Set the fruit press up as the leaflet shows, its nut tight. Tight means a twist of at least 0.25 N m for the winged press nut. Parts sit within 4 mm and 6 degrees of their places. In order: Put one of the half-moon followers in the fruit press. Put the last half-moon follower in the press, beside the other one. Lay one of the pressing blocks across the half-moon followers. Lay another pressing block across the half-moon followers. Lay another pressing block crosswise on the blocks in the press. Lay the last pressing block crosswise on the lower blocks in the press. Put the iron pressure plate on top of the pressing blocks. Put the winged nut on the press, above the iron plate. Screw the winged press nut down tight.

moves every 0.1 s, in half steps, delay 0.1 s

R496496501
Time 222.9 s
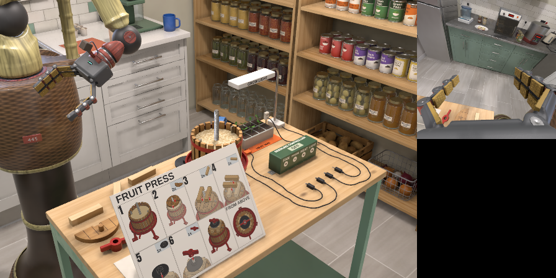C530 R393626525433546442427474564132e384510596

B501502505
B502508518
B503515535
R505498505 B504522550
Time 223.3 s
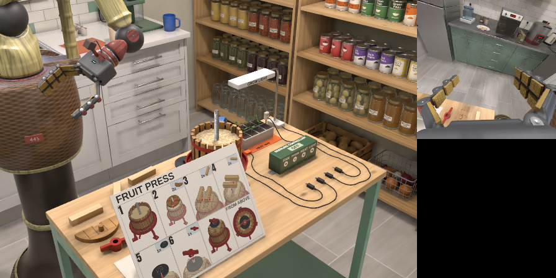C530 R398626527435546440425474561132e387510597

B506526561
B506529567
B506529568
B505527563
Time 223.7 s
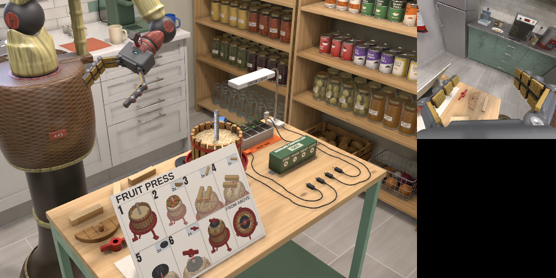C530 R424627542444546431417473549132e402510610

B505523553
B504517538
B502509520
hold
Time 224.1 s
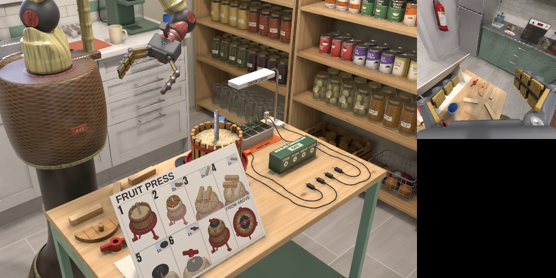C530 R447626560456546423410473535132e414510623

hold
hold
hold
hold
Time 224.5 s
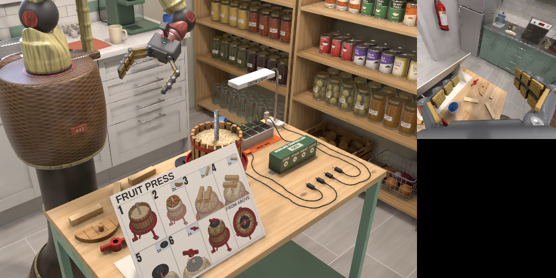C530 R447626561457546422410474534132e415510624

hold
hold
hold
hold
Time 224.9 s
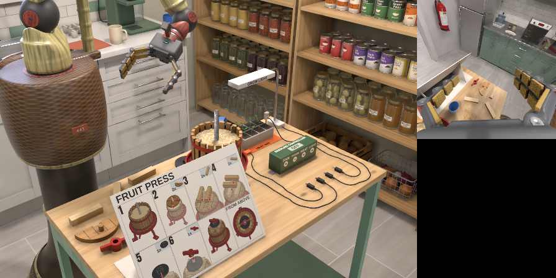C530 R448626561457546422410473534132e415510625

hold
R502484487501504492500
R509472472499508482500
R514466455499512472500
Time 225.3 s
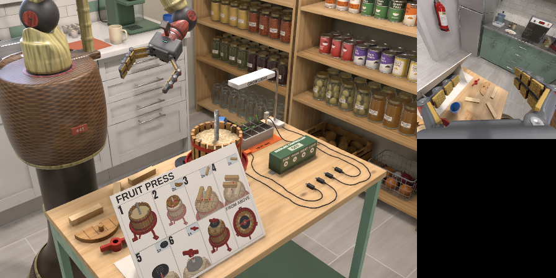C530 R449625560457547423410477536132e415510624

R515468447500514467500
R518472442501514463500
R518480444501516463500
R519488446500518465500
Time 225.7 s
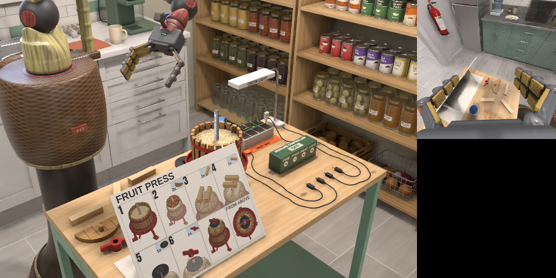C530 R453620548462558428411499546132e408505619

R519490446500518465500
R519494448502518465500
R517494448502518465500
R515496448502520467500
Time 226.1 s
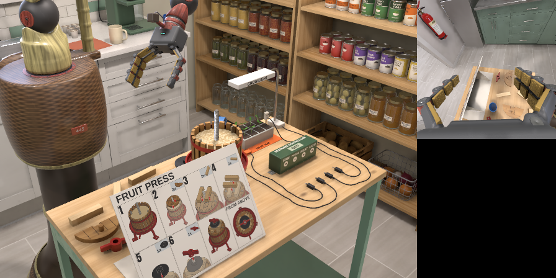C530 R458619537468567433421519558132e405504614

R513498451504520467500
R516498452504520467500
R516498452504520467500
R516500452505522469500
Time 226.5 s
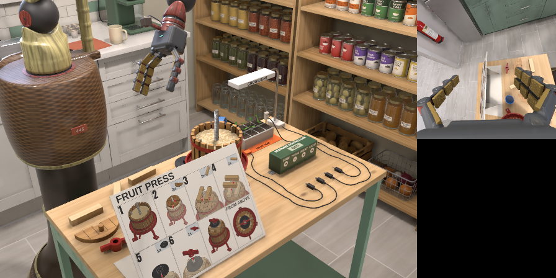C530 R462619526475576440437535570132e404504608

R515500450505524469500
R515500450506524468500
R515498450506522468500
R515498450507524470500
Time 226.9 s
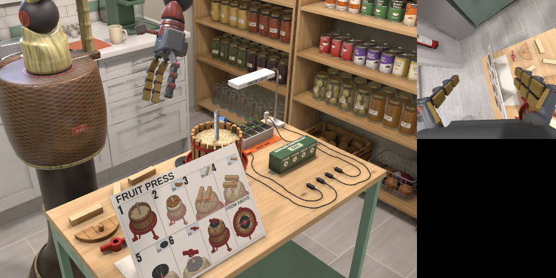C530 R466620516483583447460543581132e403505602

R515498450507524470500
R517500448509524470500
R517498446509526472500
R518498444509526472500
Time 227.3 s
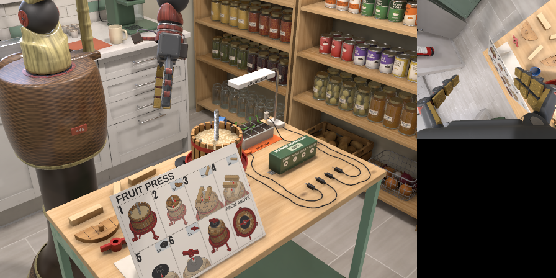C530 R470620506490588454482544588132e403507595

R518496444510526474500
R518496442510526474500
R518494442510524476500
R515494448509520480500
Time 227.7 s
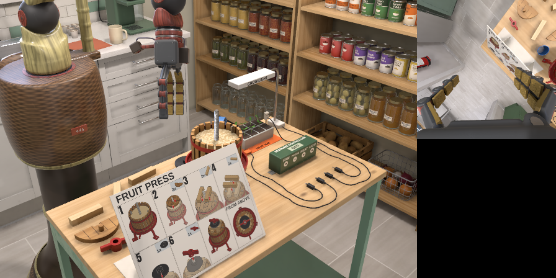C530 R475620492500593462512537592132e404512586

R511494459505514485500
R508494474502508489500
R503492485501504494500
R501494494
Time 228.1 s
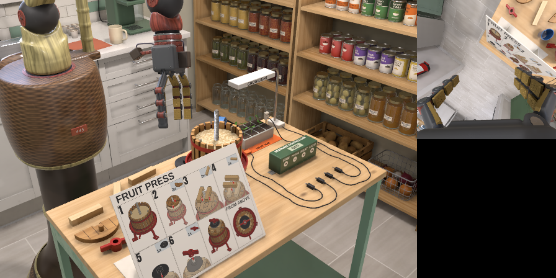C530 R478620484506594466524532592132e405516580

hold
hold
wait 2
R494496501
R492494501
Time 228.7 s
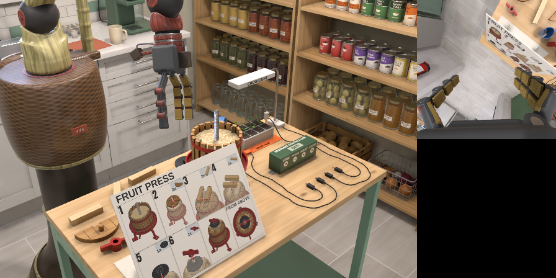C530 R479620484506594466524532592132e406516579

hold
R494494501
hold
hold
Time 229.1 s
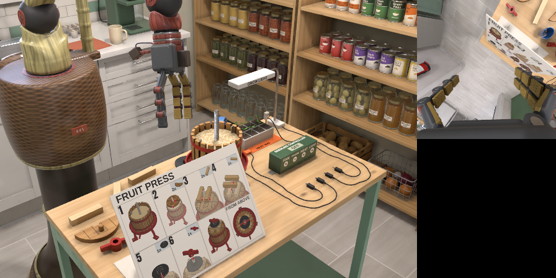C530 R478619484506594466524532592132e405516579

R494496503500502500460
R485484509502506498460
R470472516503510495460
R446466528505516493500
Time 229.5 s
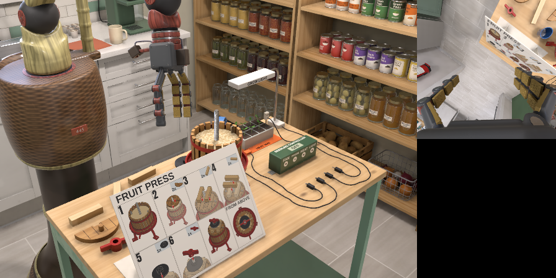C530 R477618485506594467527531591132e405515580

R426468542507522493500
R413474548508528490460
R411478549508530490460
R413486548510532490460
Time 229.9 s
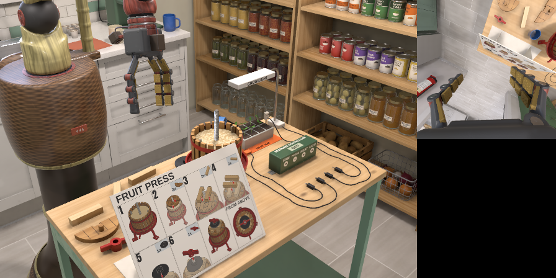C530 R462612494507595469544525586112e394506587

R417488546510534490460
R417492546510534490460
R415492548511534492500
R416492550511534492500
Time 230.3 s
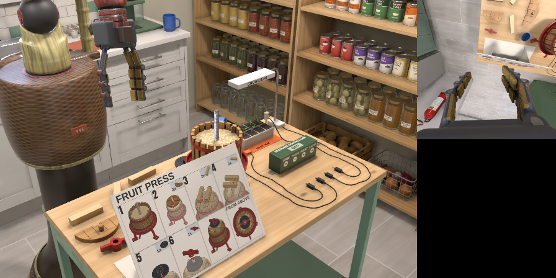C530 R444610503508596474565515574075e383498596

R413494548511534492500
R412496551511534492500
R412498551511532494500
R415502548509528494500
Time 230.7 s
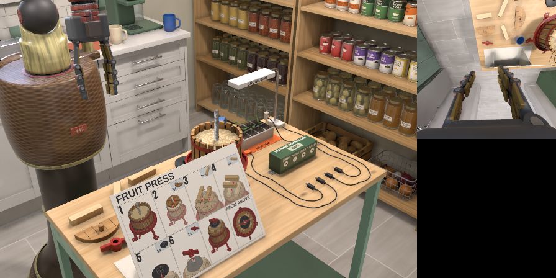C530 R426610514508597478582506557059e372493606

R422506542509524494500
R441510531506518497500
R461512519504512499500
R481510509
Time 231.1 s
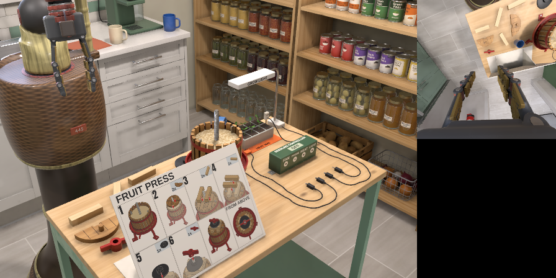C530 R413611521509598481590500544059e364490614

hold
R498498502
hold
hold
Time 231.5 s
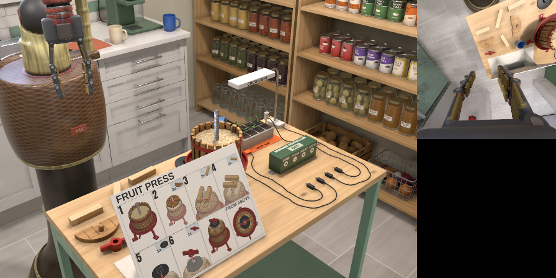C530 R411613522508598482591500542059e364490614

hold
hold
R498498502
hold
hold
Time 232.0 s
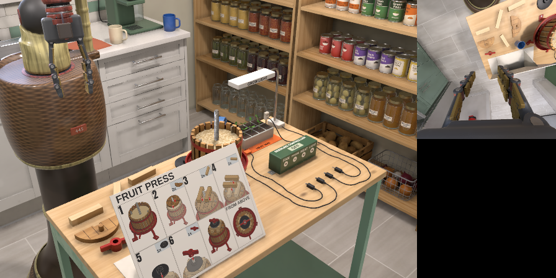C530 R411613523508598482591500542059e364490614

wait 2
R498502502
R498510502e503514493
R498518502e503524495
R496524503e503532495
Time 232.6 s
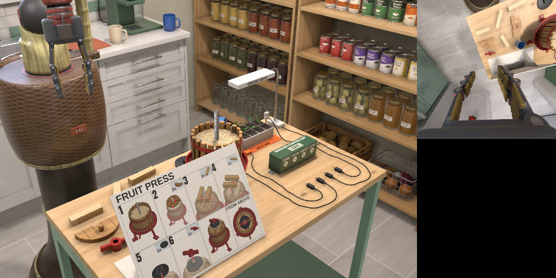C530 R411614523508598482591500542059e364491614

R498528500e503536495
R496536501e503542493
R498542500e505544493
R498546502e504544491
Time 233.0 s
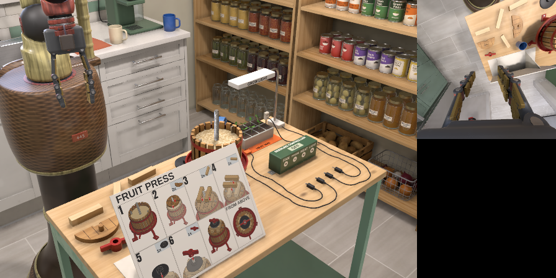C530 R411621523508598482591500542059e364498614

R498546502e506544491
R496544503e504544491
R498538500e503542493
R498538500e503542493
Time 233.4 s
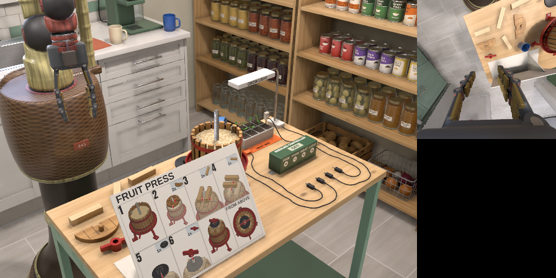C530 R411630523508598482591500542059e364507614

R498538500e503542493
R498536502e503542495
R498536502e503542495
R498536502e503542495
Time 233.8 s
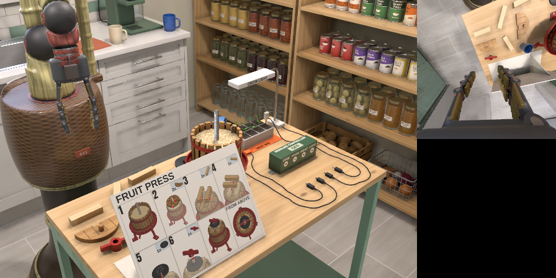C530 R411640523508598482591500542059e364516614

R498536502e503542495
R498534500e503542495
R498538500e503542493
R496536501e503542495
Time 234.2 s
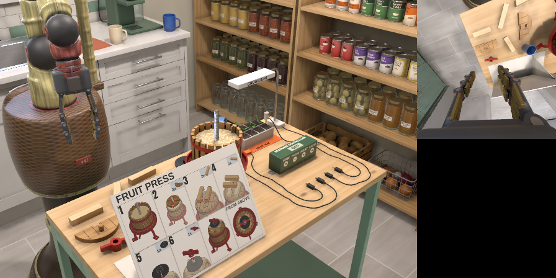C530 R411648523508598482591500542059e364524614

R496540503e503542493
R498534502e503540495
R498536502e503540493
R498536500e503540493
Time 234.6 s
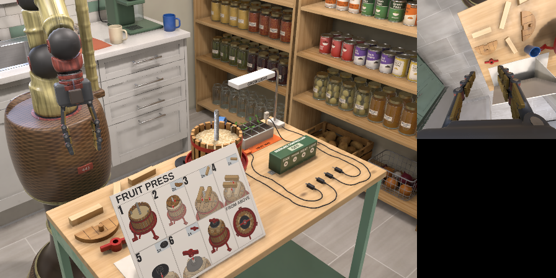C530 R411657523508598482591500542059e364533614

R498536500e503540493
R498534500e503540495
R498534502e503540495
R498534502e503540495
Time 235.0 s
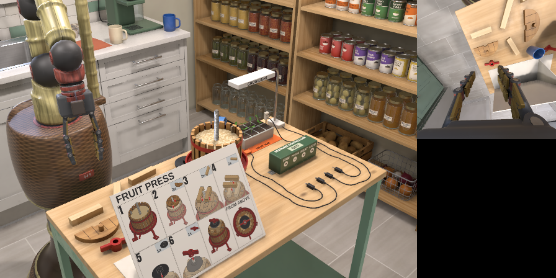C530 R411665523508598482591500542059e364541614

R498534500e503540495
R498536500e503540495
R498536502e503540493
R498532502e503538495
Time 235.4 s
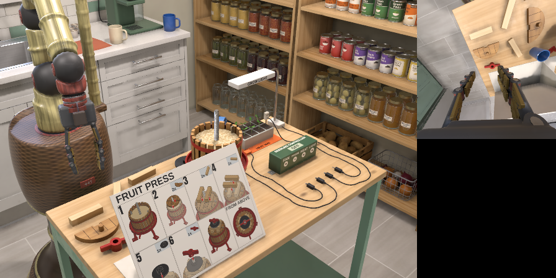C530 R411672523508598482591500542059e364549614

R498532500e503538495
R498534500e503538493
R498536502e503538493
R498532502e503536495
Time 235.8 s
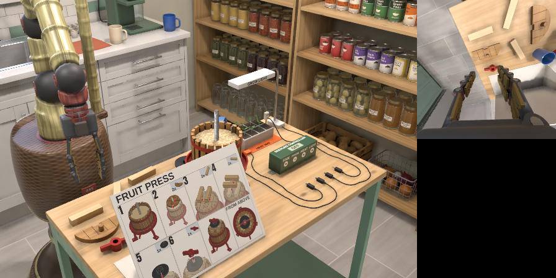C530 R411681523508598482591500542059e364557614

R498530500e503536495
R498530500e503536495
R498532500e503538495
R498534502e503538495
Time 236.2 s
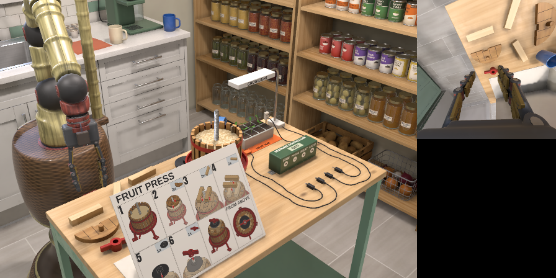C530 R411688523508598482591500542059e364564614

R498532502e503538495
R498532502e503536495
R498532500e503536493
R498532500e503536493
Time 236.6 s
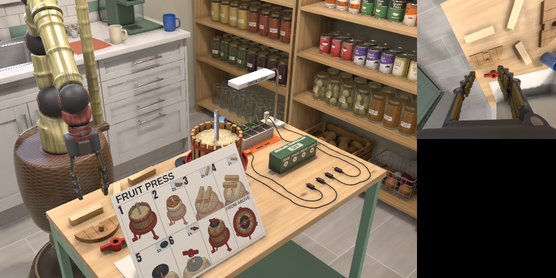C530 R411695523508598482591500542059e364572614

R498530500e503536495
R498530502e503536495
R498530502e503536495
R498530500e503536495
